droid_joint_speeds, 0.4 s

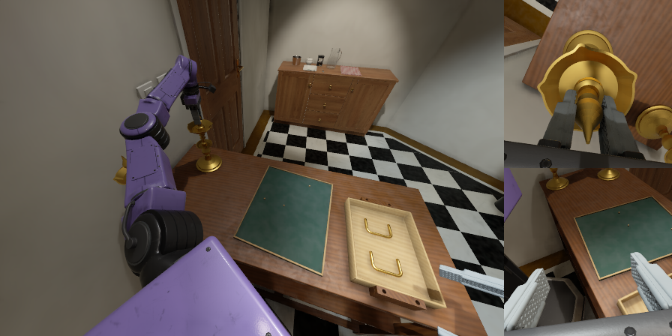R joints 145 77 41 126 -6 -71 123, 373 -142 330, -13 83 -55, 97 21 9, 94. L joints 128 78 60 42 46 125 -120, 391 747 286, 0 0 -100, -62 -78 0, 29. Torso joints 777. Base. Head 48 46. Camera 104 59 694, 47 51 -72, 74 -67 0

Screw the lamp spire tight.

[0.00, 0.00, 0.00, 0.00, 0.00, 0.00, 0.00, 0.00, 0.00, 0.00, 0.00, 0.01, -0.01, 0.00, 0.00, 0.58, 0.000, 0.000, 0.000, 0.000, 0.00, 0.00]
